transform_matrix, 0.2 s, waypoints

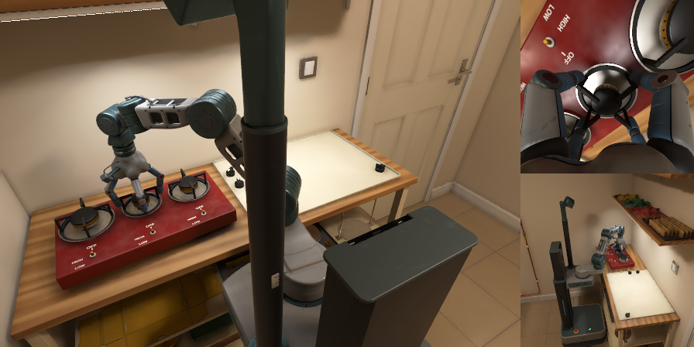R 519 321 109, 0 0 -100, 100 5 0, 106, tips 0 -63 157, 63 0 158, 0 62 157, -62 0 157. Base. Camera -341 304 711, 74 -35 -57, -45 -89 -3
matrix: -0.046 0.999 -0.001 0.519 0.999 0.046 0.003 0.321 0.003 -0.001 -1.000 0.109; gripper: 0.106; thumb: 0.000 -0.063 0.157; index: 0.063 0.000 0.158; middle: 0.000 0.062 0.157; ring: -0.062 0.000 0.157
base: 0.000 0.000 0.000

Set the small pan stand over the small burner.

matrix: -0.045 0.999 0.000 0.519 0.999 0.045 0.004 0.321 0.004 0.000 -1.000 0.105; gripper: 0.091; thumb: 0.000 -0.015 0.143; index: -0.006 0.000 0.127; middle: 0.000 -0.007 0.126; ring: 0.006 0.000 0.127
